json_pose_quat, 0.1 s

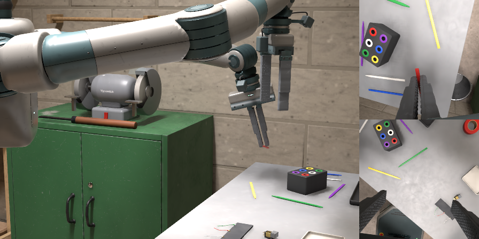R 714 -111 280, 0 0 -100, 0 -100 0, 128. L 775 148 115, 27 -3 -96, -91 32 -27, 6. Camera 243 -1498 510, 16 97 -19, 99 -17 0
{"right": {"position": [0.714, -0.111, 0.280], "rotation": [0.001, 1.000, 0.000, -0.001], "gripper": 0.128}, "left": {"position": [0.775, 0.148, 0.115], "rotation": [0.104, -0.574, 0.807, -0.092], "gripper": 0.006}}

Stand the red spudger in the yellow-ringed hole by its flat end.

{"right": {"rotation": [0.001, 1.000, 0.000, 0.000]}, "left": {"position": [0.786, 0.143, 0.145], "rotation": [0.059, -0.612, 0.770, -0.173], "gripper": 0.000}}
